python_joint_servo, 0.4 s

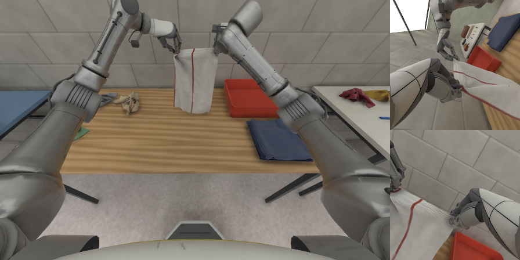R joints 68 31 -34 90 27 -75 53, 835 -100 406, 41 19 -89, 91 1 42, 0, tips 18 47 134, 26 55 136, 9 54 136, -11 51 132. L joints 73 35 -24 74 84 -69 -56, 835 94 406, 54 -25 -80, 1 96 -29, 0, tips 17 -39 135, 25 -54 136, 9 -55 137, -12 -51 131. Torso joints 727. Base. Head 0 49. Camera 136 0 622, 66 0 -75, 0 -100 0
right.servo_j([1.189, 0.548, -0.592, 1.576, 0.480, -1.317, 0.917])
right.gripper.move(0.000)
right.move_thumb(0.018, 0.047, 0.134)
right.move_index(0.026, 0.055, 0.136)
right.move_middle(0.009, 0.054, 0.136)
right.move_ring(-0.011, 0.051, 0.132)
left.servo_j([1.268, 0.603, -0.414, 1.289, 1.474, -1.196, -0.976])
left.gripper.move(0.000)
left.move_thumb(0.017, -0.039, 0.135)
left.move_index(0.025, -0.054, 0.136)
left.move_middle(0.009, -0.055, 0.137)
left.move_ring(-0.012, -0.051, 0.131)
torso.move(0.727)
base.move(0.000, 0.000, 0.000)
head.move(0.001, 0.848)

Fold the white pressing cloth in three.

right.servo_j([1.199, 0.520, -0.605, 1.455, 0.471, -1.220, 0.884])
right.move_thumb(0.023, 0.081, 0.116)
right.move_index(0.019, 0.032, 0.125)
right.move_middle(0.005, 0.041, 0.129)
left.servo_j([1.283, 0.565, -0.422, 1.178, 1.458, -1.150, -1.105])
left.move_thumb(0.021, -0.077, 0.117)
left.move_index(0.019, -0.032, 0.124)
left.move_middle(0.005, -0.041, 0.130)
left.move_ring(-0.012, -0.052, 0.131)
